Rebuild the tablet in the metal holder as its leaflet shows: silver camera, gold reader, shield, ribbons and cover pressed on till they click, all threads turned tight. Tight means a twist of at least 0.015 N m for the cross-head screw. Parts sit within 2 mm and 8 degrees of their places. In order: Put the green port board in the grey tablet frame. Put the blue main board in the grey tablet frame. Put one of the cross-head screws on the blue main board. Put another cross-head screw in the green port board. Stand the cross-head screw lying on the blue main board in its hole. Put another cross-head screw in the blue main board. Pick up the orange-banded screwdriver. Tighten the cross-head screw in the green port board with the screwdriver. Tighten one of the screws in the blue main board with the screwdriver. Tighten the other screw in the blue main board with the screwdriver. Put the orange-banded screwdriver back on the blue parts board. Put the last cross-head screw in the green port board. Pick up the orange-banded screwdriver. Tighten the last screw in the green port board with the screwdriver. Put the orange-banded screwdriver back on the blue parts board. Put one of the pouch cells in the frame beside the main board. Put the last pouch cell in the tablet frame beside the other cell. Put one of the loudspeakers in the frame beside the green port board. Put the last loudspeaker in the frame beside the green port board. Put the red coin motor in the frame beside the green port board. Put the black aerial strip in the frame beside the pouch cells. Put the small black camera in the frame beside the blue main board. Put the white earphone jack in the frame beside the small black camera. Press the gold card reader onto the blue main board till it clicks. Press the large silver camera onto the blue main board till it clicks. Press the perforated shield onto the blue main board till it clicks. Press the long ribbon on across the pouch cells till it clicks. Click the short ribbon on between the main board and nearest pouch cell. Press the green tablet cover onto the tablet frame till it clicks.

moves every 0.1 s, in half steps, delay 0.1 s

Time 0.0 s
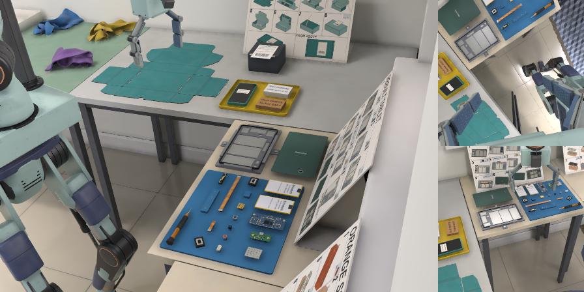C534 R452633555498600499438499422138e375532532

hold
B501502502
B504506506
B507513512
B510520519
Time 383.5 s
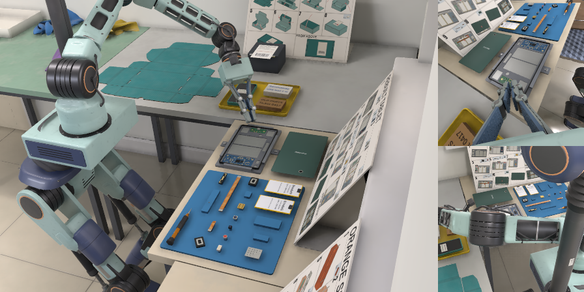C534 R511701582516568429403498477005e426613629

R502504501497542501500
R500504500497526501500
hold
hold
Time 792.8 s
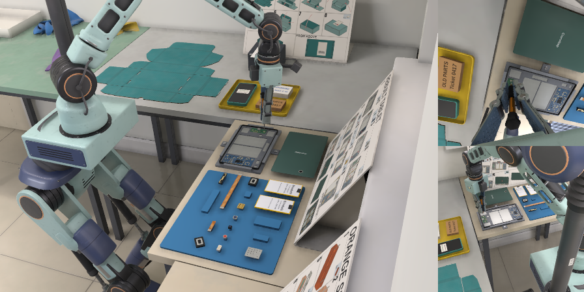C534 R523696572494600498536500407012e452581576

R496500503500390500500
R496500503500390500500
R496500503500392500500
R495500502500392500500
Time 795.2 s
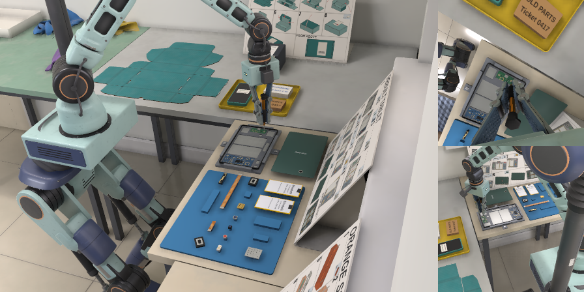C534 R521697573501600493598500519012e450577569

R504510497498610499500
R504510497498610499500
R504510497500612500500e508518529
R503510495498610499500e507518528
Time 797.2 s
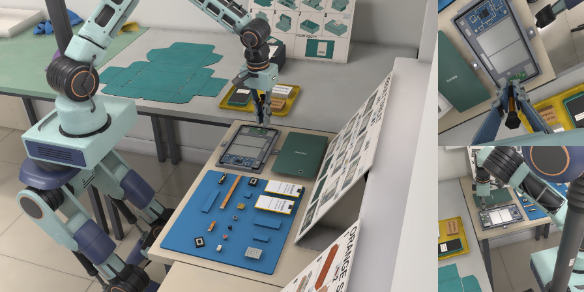C534 R521697571507600506432501573012e444588599

R498512499497566501500
R499512497497524501500
hold
hold
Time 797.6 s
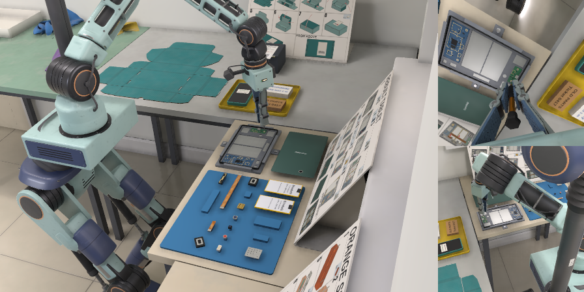C534 R520697571508600503465501594012e443590603

R501502498
R500492500499492502500
R501490498499454502500
R502494496500414500500
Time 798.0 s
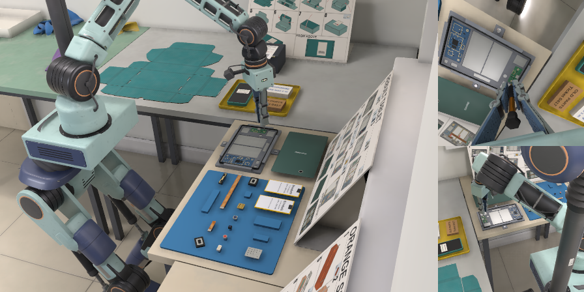C534 R520696571507600503459501591012e443588601

R504500495500394500500e516478459
R504500497500390500500
R504500500500392500500
R504500500500392500500
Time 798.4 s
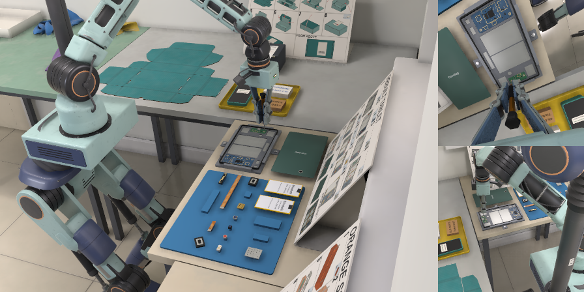C534 R521696571504600506406502534012e446584592

R504498500502392501500e516494468
R504500500502390501500
R504500502500392500500
R504500502500390500500
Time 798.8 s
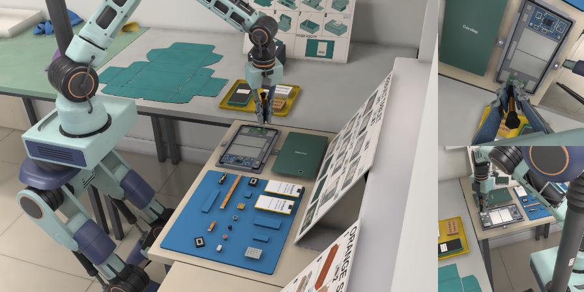C534 R522696571498600507411501454012e450583585

R503500504500390500500
R503500504500390500500e506498483
R502500505500392500500
R500500504500390500500
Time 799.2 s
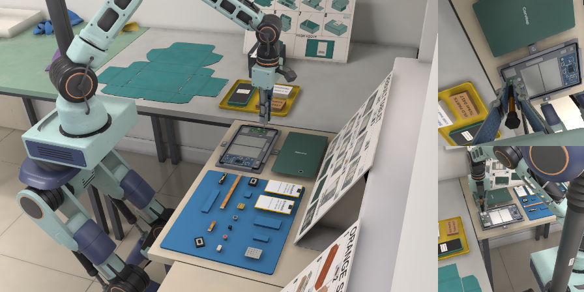C534 R523696571494600502475501403012e451582580

R500500504500392500500
R499500506500392500500
R497500507500392500500e495490487
R496500505500392500500e493490488
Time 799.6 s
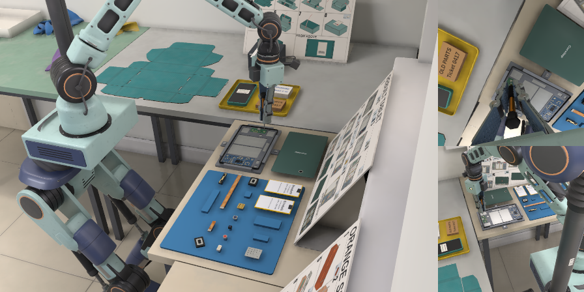C534 R523696572495600497554500416012e451580576

R496500503500390500500
R496500503500392500500
R496500500500392500500
R496500500500390500500
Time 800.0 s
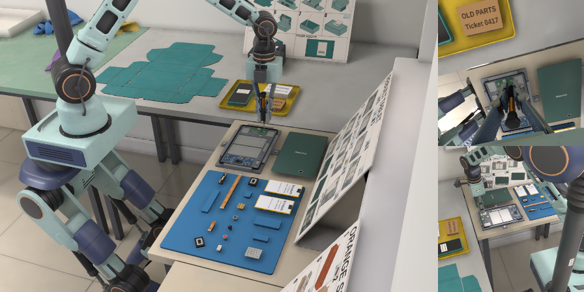C534 R522696573499600493599500484012e449577570

R496500500500392500500e493486472
R496500498500392500500
R496500498500392500500
R497500496500398500500
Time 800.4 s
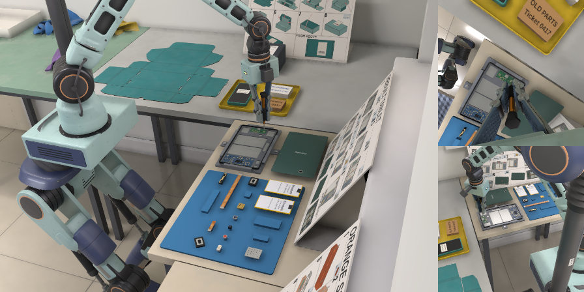C534 R521696573505600494578500562012e448574563

R498498499500438500500
R498500499502478501500
hold
R500500500
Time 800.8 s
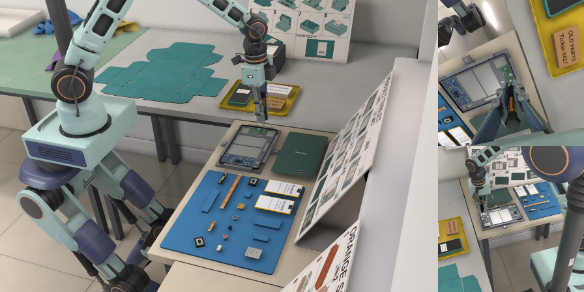C534 R521696572507600497549500587012e448573559

R500500500
R501504498
R502508496
R502510496
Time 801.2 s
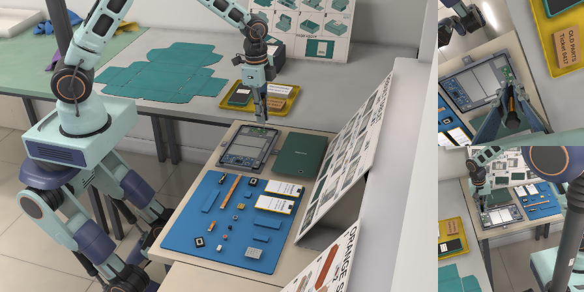C534 R521697572506600497549500587012e448574559

R501508498500508500500
R502508501499546502500e505508527
R504510502499588502500
R504510502498606499500
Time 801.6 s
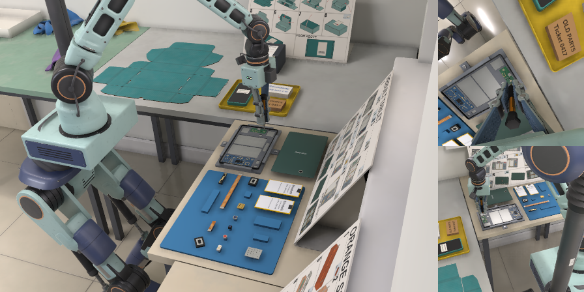C534 R521697572504600495575500566012e449575563

R504510502499610497500
R504510500500612500500
R504510500500612500500
R505510498498610499500e508518537
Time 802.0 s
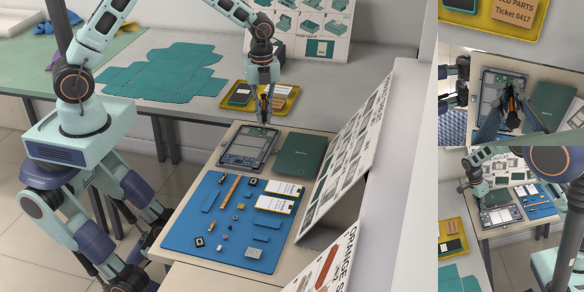C534 R522697573499600494599500489012e451578570

R504510497498612499500e506518538
R504510497498610499500
R502510496498610499500
R503510495498612499500
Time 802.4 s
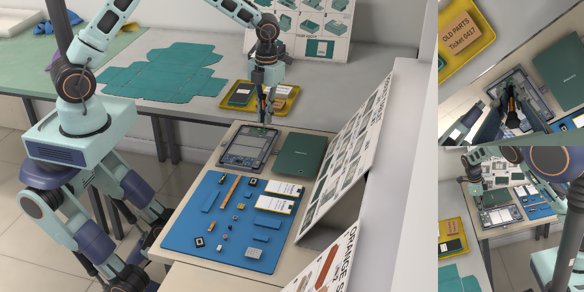C534 R523697572495600497559501419012e452581576

R503510495498612499500
R500510496498610499500e500512527
R500510496498610499500e499512530
R499512493497612501500
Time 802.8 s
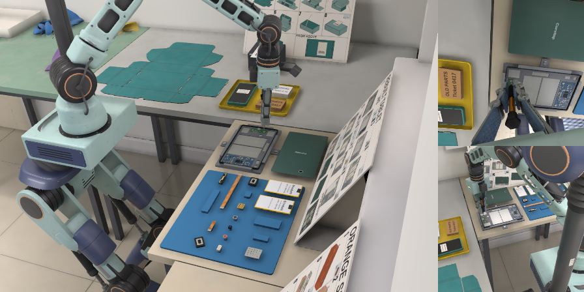C534 R523697571495600503480502402012e452583581

R497512492496612500500
R497512492496612500500
R496512494497610501500
R496512494497610501500e491512538
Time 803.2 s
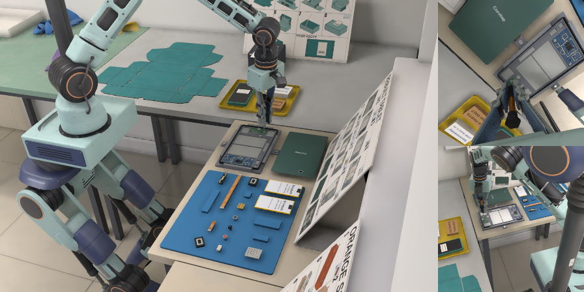C534 R522697571498600507414502450012e450584585

R495512496497610501500e488514543
R494512499497610501500
R496512500497610501500
R497512501497612501500
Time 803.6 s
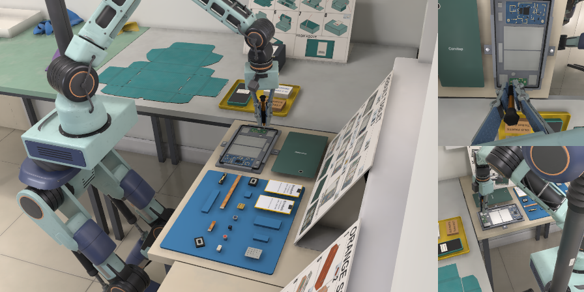C534 R521697570504600507405502530012e447585593

R497512501497610501500e487528549
R499512502497612501500e488532552
R499510502497604501500e490532548
R502510501498566499500e494524530
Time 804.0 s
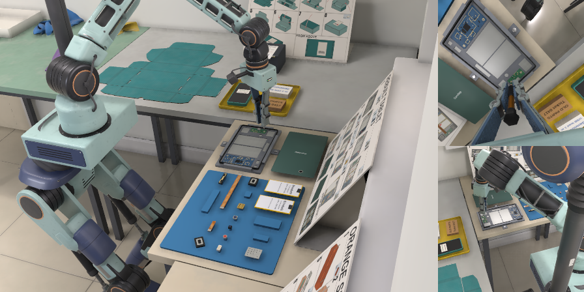C534 R520697571506600503456500590012e444590602

R503510499498524499500
hold
hold
R503500499
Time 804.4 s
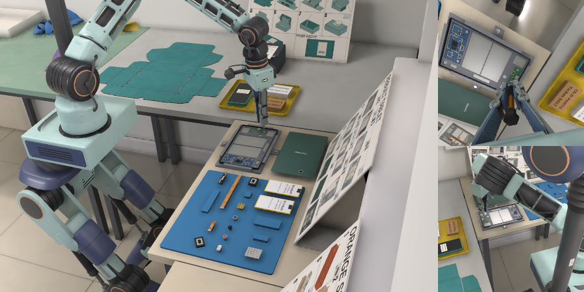C534 R520697571506600502465500594012e443591604

R503492499498492499500
R502492501500454500500
R500496500500414500500
R504498497500394500500e513476460
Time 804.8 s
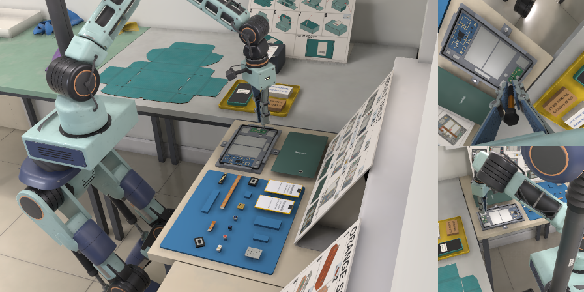C534 R521696571506600503436501577012e444588599

R504498497502392501500
R503500499502392501500
R505500498500392500500
R504500500500392500500e514494471
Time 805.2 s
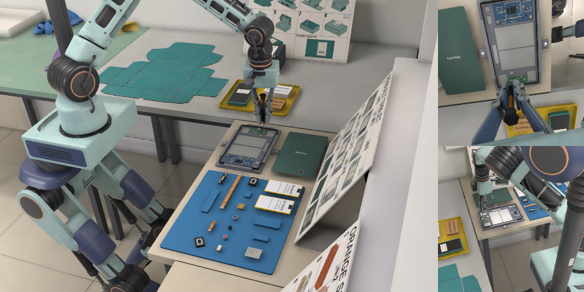C534 R522696571501600506400501505012e447584590

R504500502500392500500
R504500502500392500500
R504500502500392500500
R502500501500390500500e509496478
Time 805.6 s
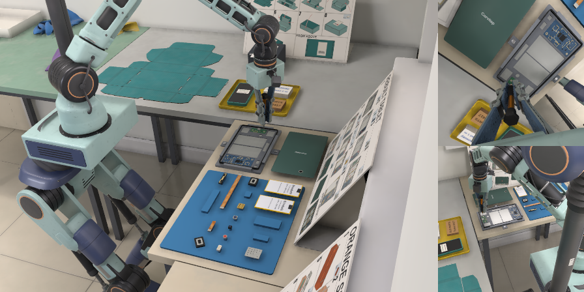C534 R522696571497600505428501430012e450583584

R504498502500390500500
R502500505500392500500
R500500504500392500500
R500500504500392500500
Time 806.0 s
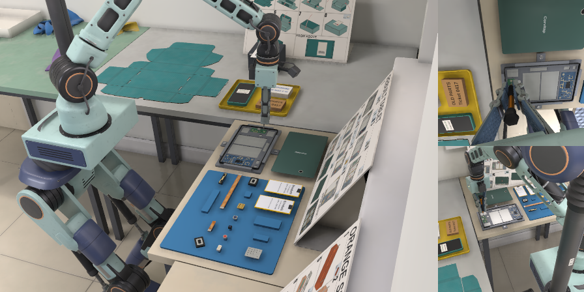C534 R523696572495600500503500400012e451582579

R499500506500392500500e500492487
R497500505500392500500
R496500505500392500500
R496500503500392500500
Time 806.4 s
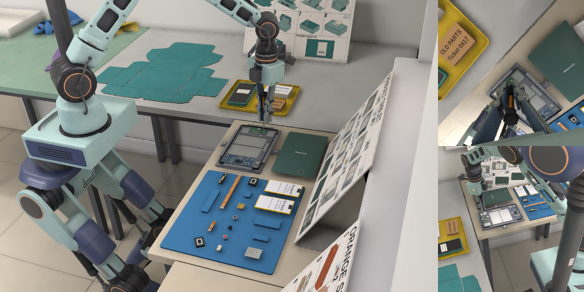C534 R522696573497600496576500435012e450579575

R497500501500392500500
R497500501500394500500e493488479
R497500501500392500500
R495500502500392500500
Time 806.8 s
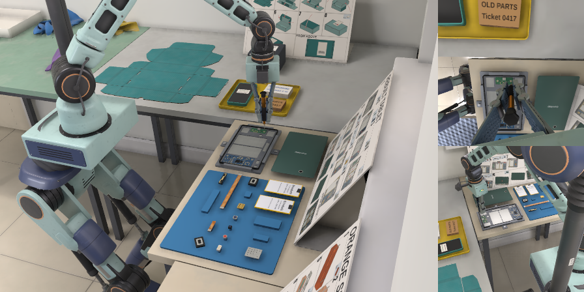C534 R522696573501600494599499511012e449576570

R496500498500392500500
R496500498500392500500
R496500498500400500500
R496498498500438500500
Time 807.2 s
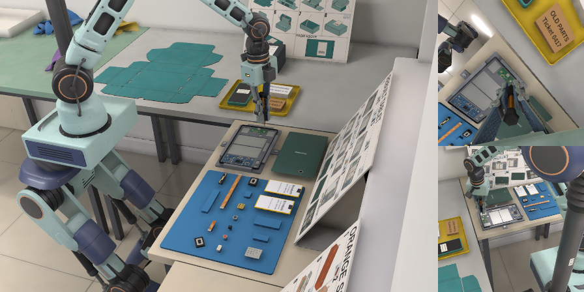C534 R521696573506600496561500580012e448574561

R500498500500480500500
hold
hold
R502506496504500506500e512510499
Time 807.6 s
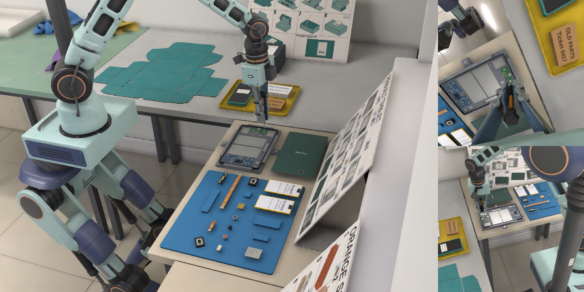C534 R521696573506600496553500585012e448574560

R503508495507500512500
R504508497
R500508500503508504500
R499508502500546500500
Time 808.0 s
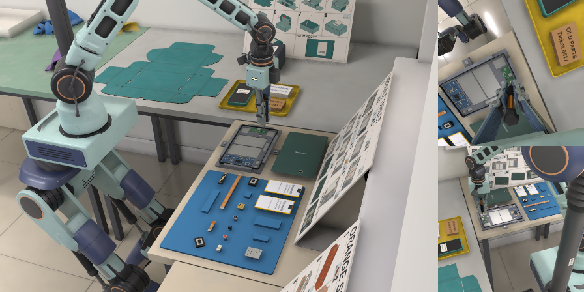C534 R521697572500600500555500584012e451576559

R501510503500586500500
R501510503498604499500
R501510503498608499500
R502510501498610499500e500508540
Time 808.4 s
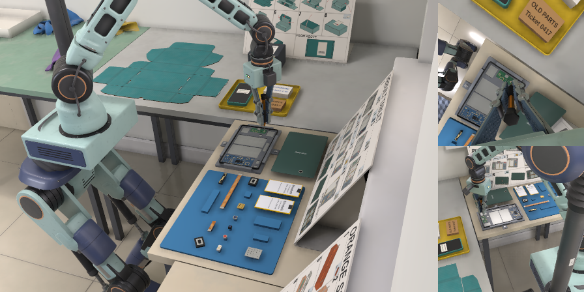C534 R522697572501600499596500527012e450576565

R504512502500610500500e500510540
R504512500499610502500e501512538
R503512499497608501500
R503514499498608499500
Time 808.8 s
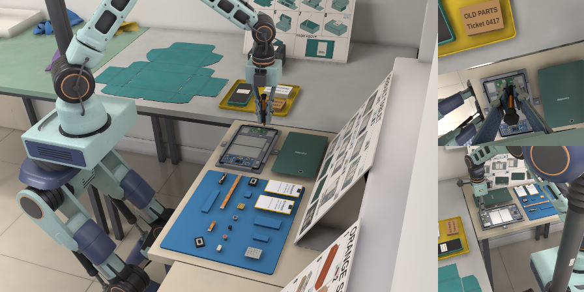C534 R522697572499600499585501448012e450578573

R503514499498610499500
R501516498499610502500
R501516498499610502500
R499518497498608499500e500518536
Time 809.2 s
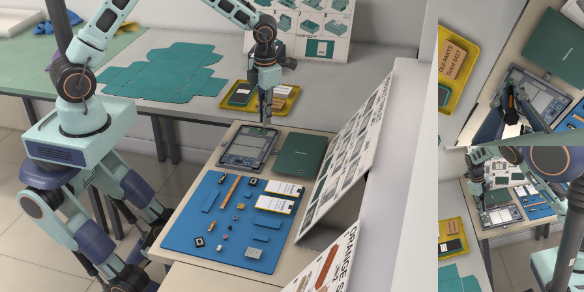C534 R523697572498600501520501402012e450580578

R499518497497608501500e499518539
R498520495497610501500e500518536
R498522495497612501500e501518534
R496522494497610501500e499518535
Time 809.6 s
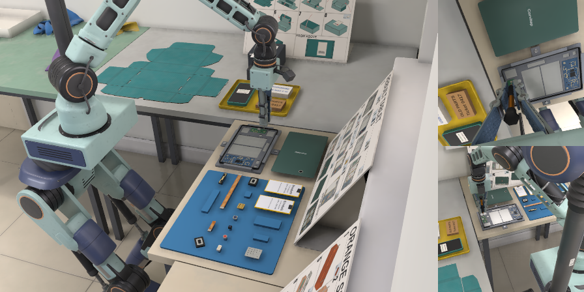C534 R522697571499600503442502419012e450583585

R495522496497608501500e495520538
R495522496497608501500e494520539
R496522498496610500500
R496522498496610500500
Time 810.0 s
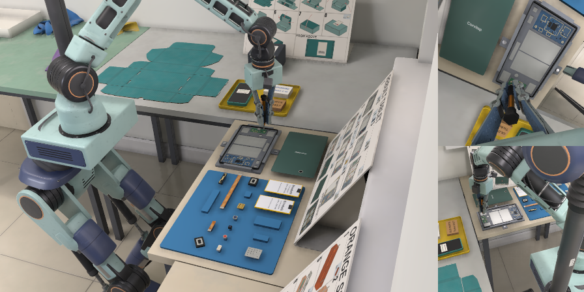C534 R522697571501600504401501485012e448586592

R496522498497612501500
R498520499497612501500
R497520501497610501500e494536548
R499520502496610500500
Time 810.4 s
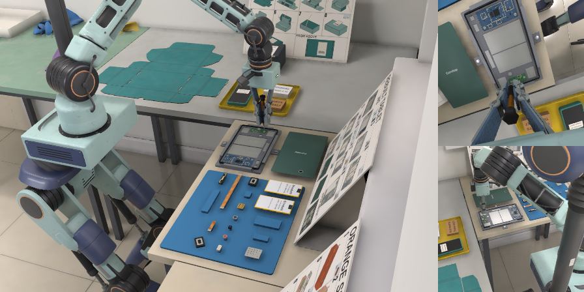C534 R521697571503600503422500563012e446590599

R499520502496602500500
R500520500497564501500
hold
hold
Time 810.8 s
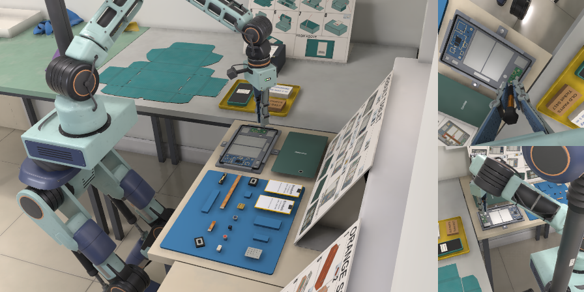C534 R521697571503600501460500592012e445593604

R501520498498502499500
hold
hold
R503506499497500505500
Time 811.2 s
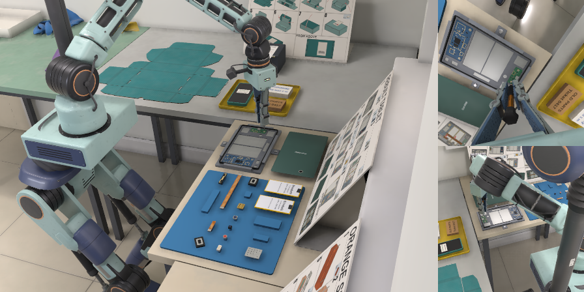C534 R521697571504600501461500592012e445593604

R502494501497500507500
R502490501
hold
hold
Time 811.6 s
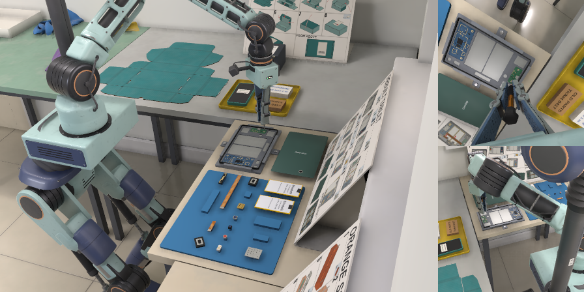C534 R521696572501600500461501592012e445594604

hold
R500498500498500504500
R500496500
R500496500496500503500
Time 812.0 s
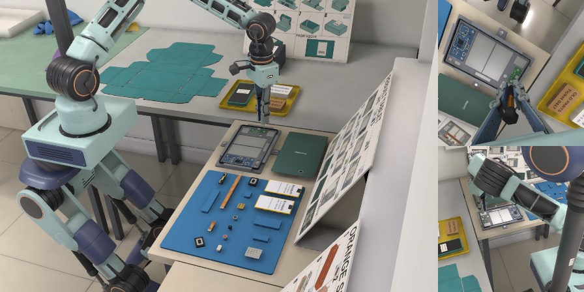C534 R521695572499600499461501592012e446594604

R500498500
R500500500500500500500
hold
R501498498
